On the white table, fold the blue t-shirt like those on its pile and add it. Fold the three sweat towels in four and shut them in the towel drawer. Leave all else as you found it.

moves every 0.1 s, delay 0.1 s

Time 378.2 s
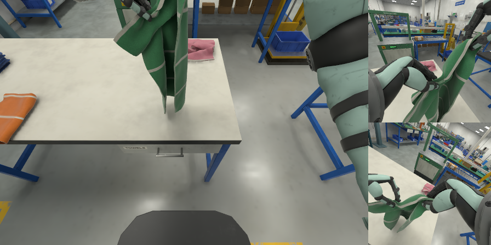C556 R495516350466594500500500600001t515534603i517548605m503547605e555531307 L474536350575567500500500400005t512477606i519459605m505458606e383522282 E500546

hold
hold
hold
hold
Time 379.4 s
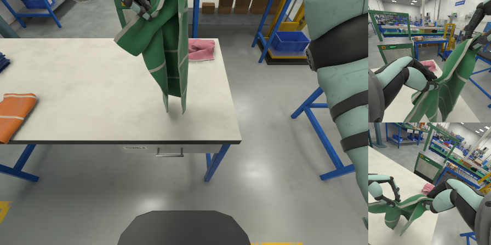C556 R495516350466594500500500600001t515534603i517548605m503547605e555531307 L474536350575567500500500400005t512477606i519459605m505458606e383522282 E500546

hold
hold
hold
hold
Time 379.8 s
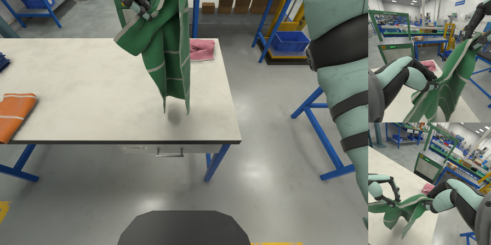C556 R495516350466594500500500600001t515534603i517548605m503547605e555531307 L474536350575567500500500400005t512477606i519459605m505458606e383522282 E500546

hold
hold
hold
hold
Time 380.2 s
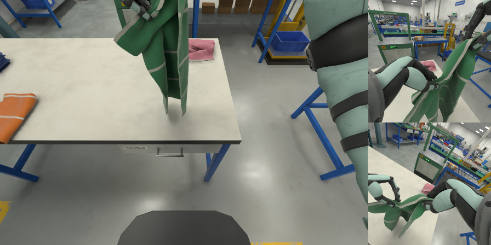C556 R495516350466594500500500600001t515534603i517548605m503547605e555531307 L474536350575567500500500400005t512477606i519459605m505458606e383522282 E500546

hold
hold
hold
hold
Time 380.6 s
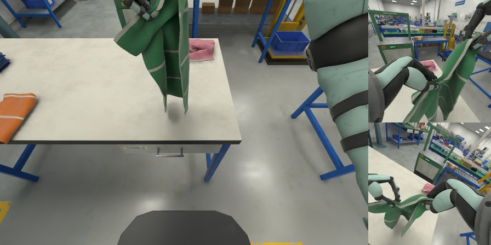C556 R495516350466594500500500600001t515534603i517548605m503547605e555531307 L474536350575567500500500400005t512477606i519459605m505458606e383522282 E500546

Lt502476493i498510496m499506497
Lt501487497i499499500m499496500
Lt500506499i500480502m499481501
Lt500519499i500469501m500472500
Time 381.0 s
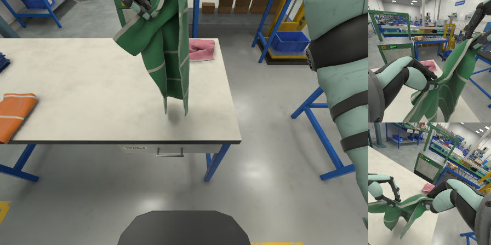C556 R495516350466594500500500600001t515534603i517548605m503547605e555531307 L474536350574567500500500400006t512476606i520459605m503457606e383522282 E500546

Lt500522498i499470498m500475499
Lt500517499i498481498m500487499
Lt500507499m500492498
Lm500496499
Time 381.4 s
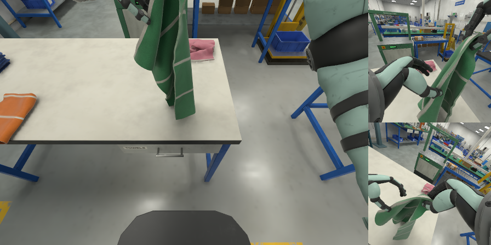C556 R495516350466594500500500600001t515534603i517548605m503547605e555531307 L474536350574567500500500400053t513494605i519428606m503430606e383523282 E500546

hold
Lm500498500
hold
hold
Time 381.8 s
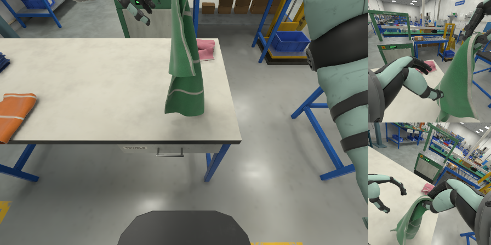C556 R495516350466594500500500600001t515534603i517548605m503547605e555531307 L474536350574567500500500400058t512496604i517426606m503426605e383523282 E500546

hold
hold
hold
hold
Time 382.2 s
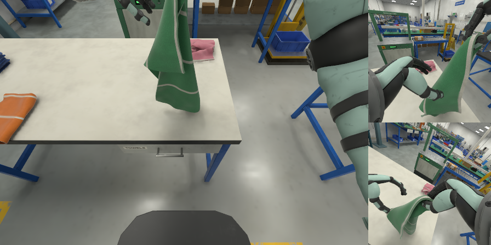C556 R495516350466594500500500600001t515534603i517548605m503547605e555531307 L474536350574567500500500400058t512496604i517426606m503426605e383522282 E500546

hold
hold
L502498499
L503499499
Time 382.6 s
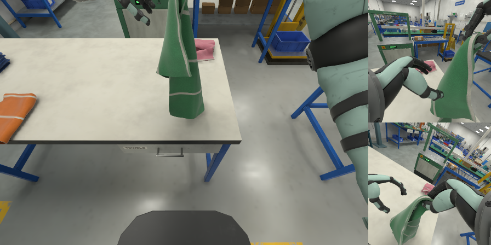C556 R495516350466594500500500600001t515534603i517548605m503547605e555531307 L474536350574567500500500400058t512496604i517426606m503426605e383522282 E500546

hold
hold
L501498498
hold
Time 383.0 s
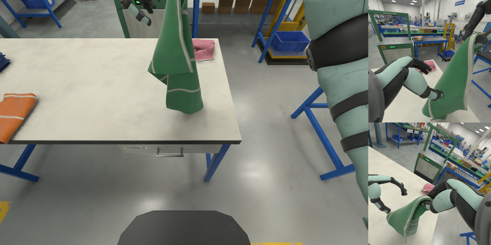C556 R495516350466594500500500600001t515534603i517548605m503547605e555531307 L475536350574567500500500400058t512496604i517426606m503426605e383523282 E500546

L498496498
L494491499
L490487499500500499500
L485485498500500498500
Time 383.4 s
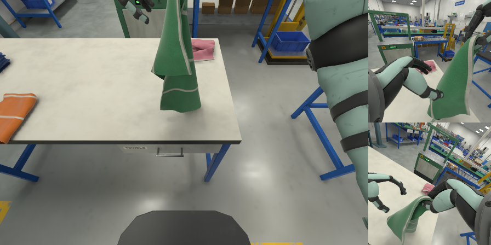C556 R495516350466594500500500600001t515534603i517548605m503547605e555531307 L473535350574567500500500400058t512496604i517426606m503426605e383522282 E500546

L481488498500499497500
L478494497500497496500
L476502493501495494500
L475510489501494493500
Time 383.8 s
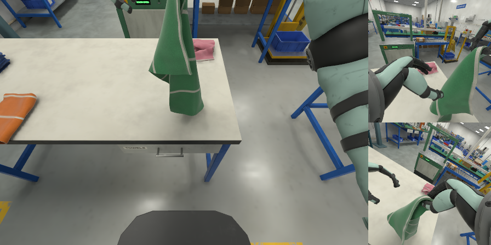C556 R495516350466594500500500600001t515534603i517548605m503547605e555531307 L463531349578562503503500400058t512496604i517426606m503426605e376523273 E500546

L476516486500493493500
L479519484500493493500
L486521485501492493500
L494522488501491493500
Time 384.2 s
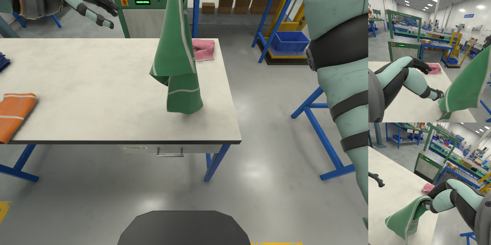C556 R495516350466594500500500600001t515534603i517548605m503547605e555531308 L454537345583554511513501401058t512496604i517426606m503426605e370525263 E500546

L499524489502490493500
L502526490502489493500
L503526491502489493500
L503524493502490493500
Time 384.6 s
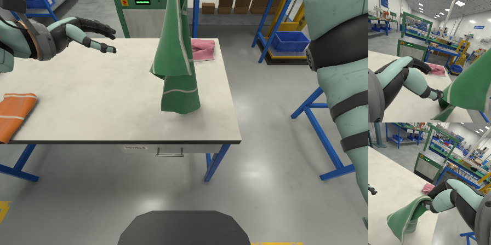C556 R495516350466594500500500600001t515534603i517548605m503547605e555531308 L452548340586544526529501404058t512496604i517426606m503426605e366528257 E500546

L504520494502491494500
L504515496502493495500
Re499502500 L503509497501496497500e500518506
L502503498
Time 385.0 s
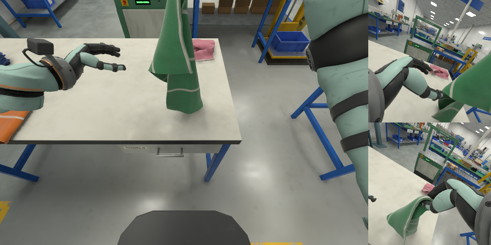C556 R495516350466594500500500600001t515534603i517548605m503547605e555531308 L453558339585535539541500409058t512496604i517426606m503426605e365537259 E500546

hold
hold
hold
hold
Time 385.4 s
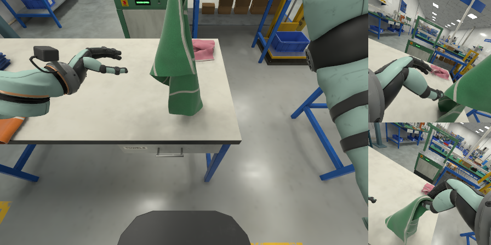C555 R495516350466594500500500600001t515534603i517548605m503547605e555531308 L453559339585534540542500409058t512496604i517426606m503426605e365539259 E500546

hold
hold
hold
hold
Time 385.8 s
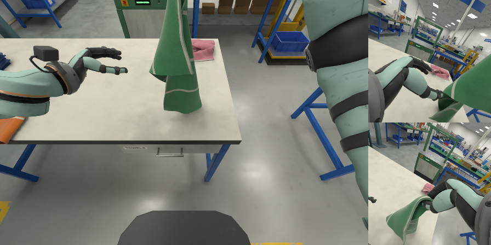C555 R495516350466594500500500600001t515534603i517548605m503547605e555531308 L453559339585534540542500409058t512496604i517426606m503426605e365539259 E500546

hold
hold
hold
hold
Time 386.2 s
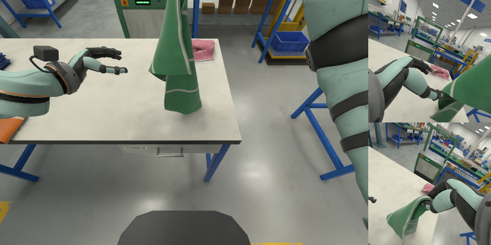C555 R495516350466594500500500600001t515534603i517548605m503547605e555531308 L453559339585534540542500409058t512496604i517426606m503426605e365539259 E500546

hold
hold
hold
hold
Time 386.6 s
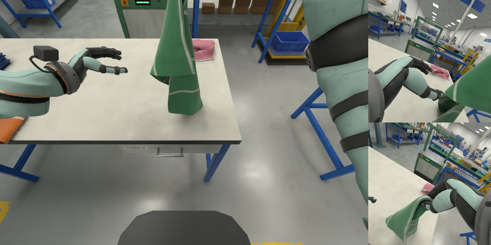C555 R495516350466594500500500600001t515534603i517548605m503547605e555531308 L453559339585534540542500409058t512496604i517426606m503426605e365539259 E500546

hold
hold
hold
hold
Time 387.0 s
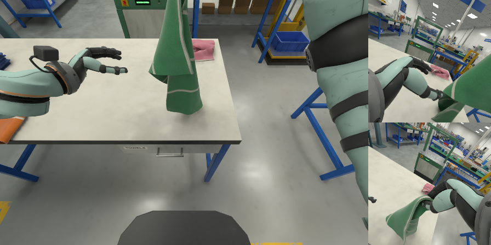C555 R495516350466594500500500600001t515534603i517548605m503547605e555531308 L453559339585534540542500409058t512496604i517426606m503426605e365539259 E500546

hold
hold
hold
hold
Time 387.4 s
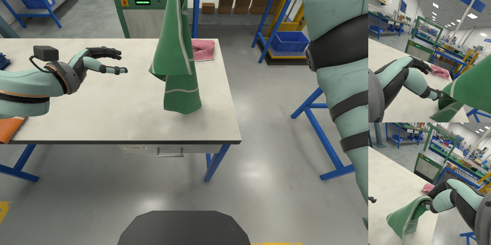C555 R495516350466594500500500600001t515534603i517548605m503547605e555531308 L453559339585534540542500409058t512496604i517426606m503426605e365539259 E500546

hold
hold
hold
hold
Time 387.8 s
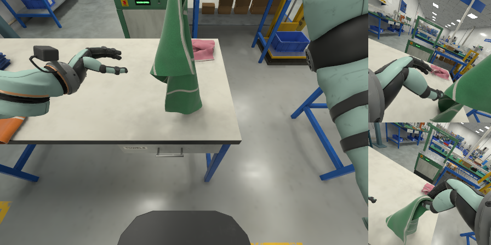C555 R495516350466594500500500600001t515534603i517548605m503547605e555531308 L453559339585534540542500409058t512496604i517426606m503426605e365539259 E500546

hold
hold
hold
hold
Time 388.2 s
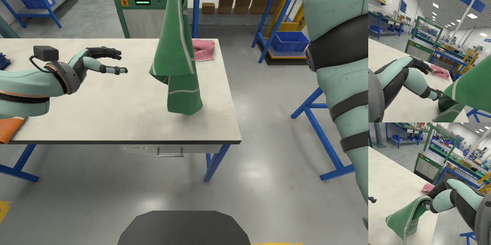C555 R495516350466594500500500600001t515534603i517548605m503547605e555531308 L453559339585534540542500409058t512496604i517426606m503426605e365539259 E500546

hold
hold
hold
hold
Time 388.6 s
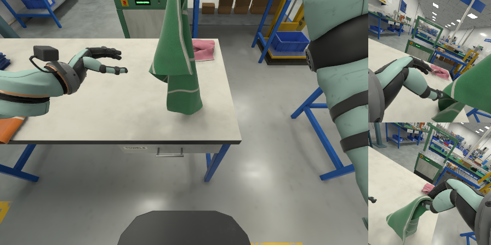C555 R495516350466594500500500600001t515534603i517548605m503547605e555531308 L453559339585534540542500409058t512496604i517426606m503426605e365539259 E500546

hold
hold
hold
hold
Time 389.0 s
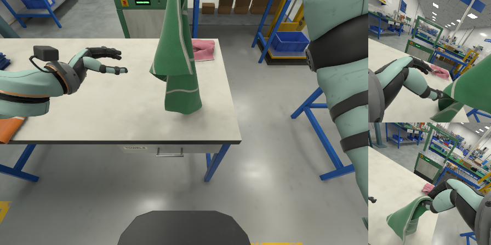C555 R495516350466594500500500600001t515534603i517548605m503547605e555531308 L453559339585534540542500409058t512496604i517426606m503426605e365539259 E500546

hold
hold
hold
hold
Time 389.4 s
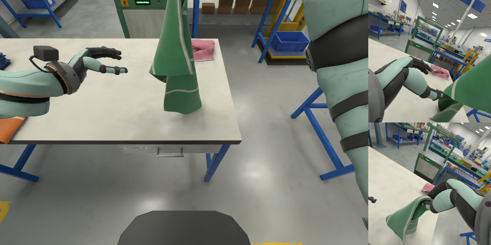C555 R495516350466594500500500600001t515534603i517548605m503547605e555531308 L453559339585534540542500409058t512496604i517426606m503426605e365539259 E500546

hold
hold
hold
hold
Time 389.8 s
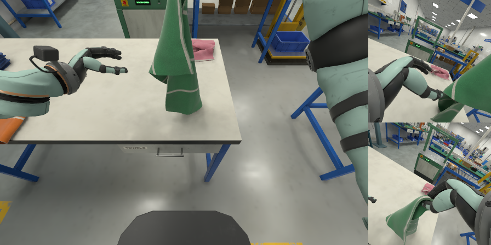C555 R495516350466594500500500600001t515534603i517548605m503547605e555531308 L453559339585534540542500409058t512496604i517426606m503426605e365539259 E500546

hold
hold
hold
hold
hold
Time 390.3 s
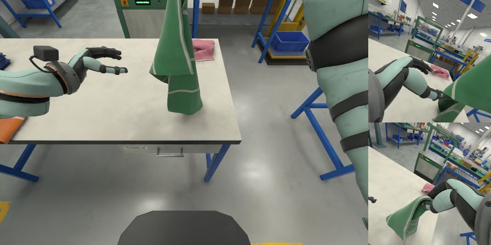C555 R495516350466594500500500600001t515534603i517548605m503547605e555531308 L453559339585534540542500409058t512496604i517426606m503426605e365539259 E500546

R503498498500502500500 L501498499501499500500
R504498499501505500500 L501498498501498500500
R505498499501509501500 L502498498500497499500e502508505
R506498499500512501500e511489497 L503499498500496499500e501513506
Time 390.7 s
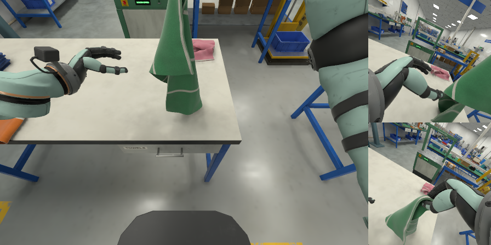C555 R496516351466594501504500600001t515534603i517548605m503547605e556531308 L453559339584534541544501410058t512496604i517426606m503426605e365539259 E500546

R507498500500514501500 L504499498500495500500e503514509
R508498500500515501500 L505498498501495500500e504514510
R507498499501515501500 L506499498501495499500e504517511
R507498499501515501500e507486495 L506499498500495499500e506520512
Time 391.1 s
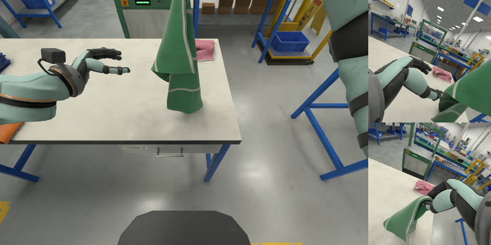C555 R498516352466593509524500597001t515534603i517548605m503547605e560525306 L454559339582533547550500413058t512496604i517426606m503426605e366545262 E500546

R507499500500515501500e508481493 L507498498500495500500e508524514
R507497499500515501500e506478492 L508498497501495500500e509528514
R507498499500515501500e504479491 L509499497501495499500e511530515
R506498499501515501500e502478490 L509498498501495499500e514531515
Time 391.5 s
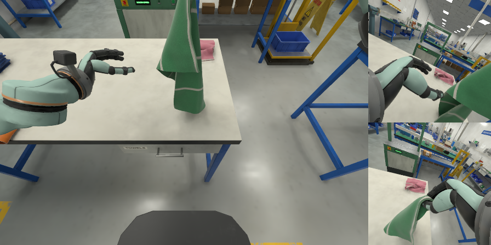C556 R501516352467593518546500589001t514534603i517548605m503547605e563517303 L457559338578532553556500417058t512496604i517426606m503426605e369554267 E500546

R507498499501516501500e500479490 L509498498501495499500e517532515
R507498498500516501500e498479490 L509499498501494499500e519533515
R506498499501515501500e496479489 L510499497501493500500e525536516
R506498499501515501500e494480489 L510498497501493500500e531540516
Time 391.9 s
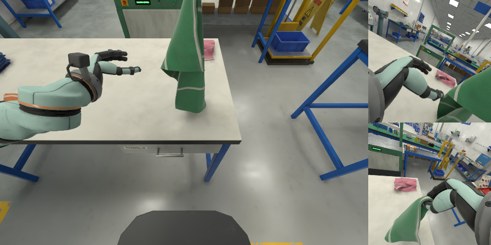C556 R503516353471592526566500575001t514534603i517548605m503547605e564506298 L460559338574531560563500422058t512496604i517426606m503426605e376568274 E500546

R506498499501515501500e492482489 L511499497501492499500e537542515
R506498499502515501500e490482489 L513499497501491499500e543541514
R506498499502515501500e488478485 L514498496501491500500e547537512
R506499498501515501500e483473480 L515499495501491500500e549532509
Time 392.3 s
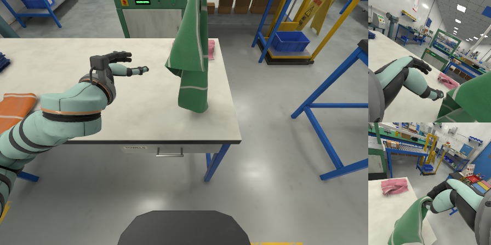C556 R506516353477591534582500557001t513534603i517548605m503547605e561497293 L464559337566529569572500430058t512496604i517426606m503426605e391586280 E500546

R505499498501515500500e478472477 L517499495501491499500e550528506
R505498499502515500500e473475477 L518498495501491499500e550523503
R505498499502515501500e470480478 L518498496501491499500e549519501
R504498499502515501500e468486481 L519498496501491499500e547515499
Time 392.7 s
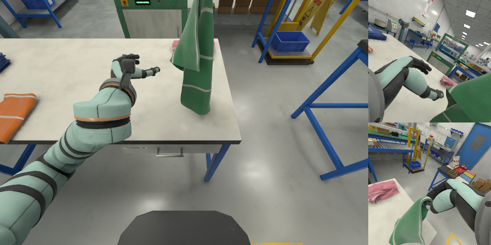C555 R508517354485590540593500536001t513534603i517548605m503548605e552485282 L471559336557528577581500441058t512496604i517426606m503426605e413599283 E500546

R503498499502514500500e468492485 L521499496501489500500e548512497
R503497498501513500500e471496489 L523498497501488500500e549508495
R502498498501510500500e476500492 L524497497501488500500e547504494
R501498498502507500500e481501495 L524496497501488499500e543501494
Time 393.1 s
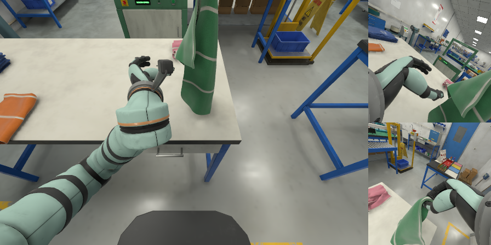C555 R510516354493589545599500515001t513534603i517548605m503548606e539480275 L479559335544527586589500455058t512496604i517426606m503426605e436605282 E500546

R501498498501506500500 L520496497501490499500e533498495
R501498498501504500500e489503499 L514496498501493500500e521497496
R500499499 L507498499501497500500
hold
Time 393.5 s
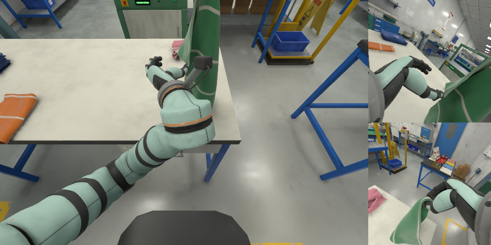C555 R510516354497588547600500506001t512534603i517548605m503548606e532480272 L487558335530526592595500469058t512496604i517426606m503426605e452604279 E500546

hold
hold
R500498498500501500500
hold
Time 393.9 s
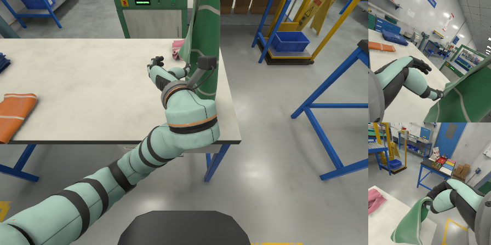C555 R510516354497588547600500506001t512534603i517548605m503548606e532480272 L488558335530526592595500469058t512496604i517426606m503426605e452604279 E500546

R500499499
hold
L499498499
hold
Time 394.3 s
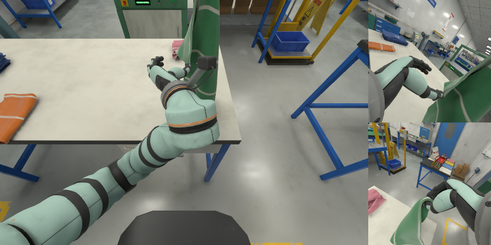C555 R510516354497588547600500505001t512534603i517548605m503548606e532480272 L488558335530526592595500469058t512496604i517426606m503426605e452604279 E500546

hold
hold
hold
hold
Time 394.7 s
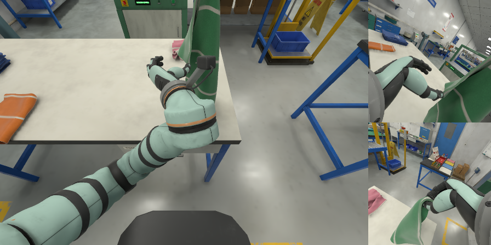C555 R510516354497588547600500505001t512534603i517548605m503548606e532480272 L487558335530526592595500469058t512496604i517426606m503426605e452604279 E500546

hold
hold
hold
hold
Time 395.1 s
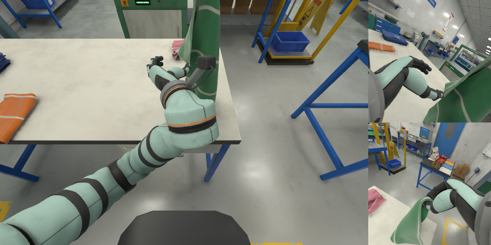C555 R510516354497588547600500505001t512534603i517548605m503548606e532480272 L487558335530526592595500469058t512496604i517426606m503426605e452604279 E500546

hold
hold
hold
hold
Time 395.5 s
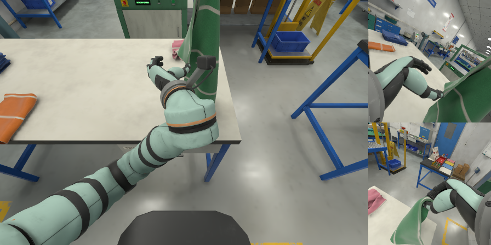C555 R510516354497588547600500505001t512534603i517548605m503548606e532480272 L487558335530526592595500469058t512496604i517426606m503426605e452604279 E500546

hold
hold
hold
hold
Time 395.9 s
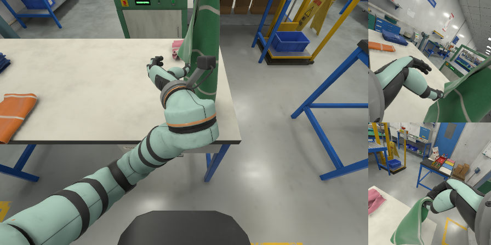C555 R510516354497588547600500505001t512534603i517548605m503548606e532480272 L487558335530526592595500469058t512496604i517426606m503426605e452604279 E500546

L503499499
L507498499
L510497498
L511498498
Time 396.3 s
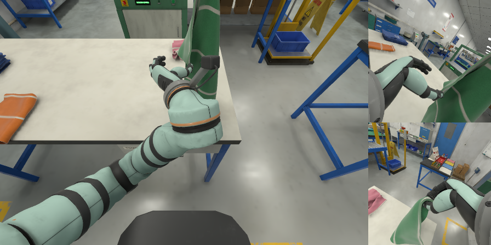C555 R510516354497588547600500505001t512534603i517548605m503548606e532480272 L490557335530526592595500469058t512496604i517426606m503426605e453604279 E500546

L511498499
L511497500
L509498501
L506499503
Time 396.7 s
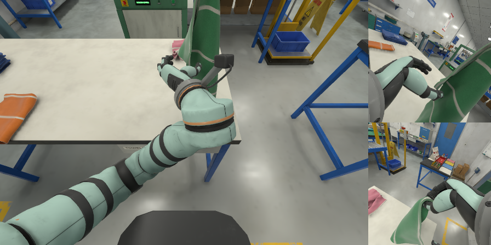C555 R510516354497588547600500505001t512534603i517548605m503548606e531480272 L494557335530526592595500469058t512496604i517426606m503426605e457603279 E500546

L505498506
L504498509
L503498511
L502499512
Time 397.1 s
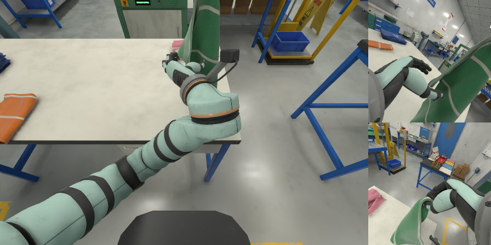C555 R510516354497588547600500505001t512534603i517548605m503548606e532480272 L496557339530526592595500469058t512496604i517426606m503426605e458601280 E500546

L501499510
L500498506
L500498502
hold
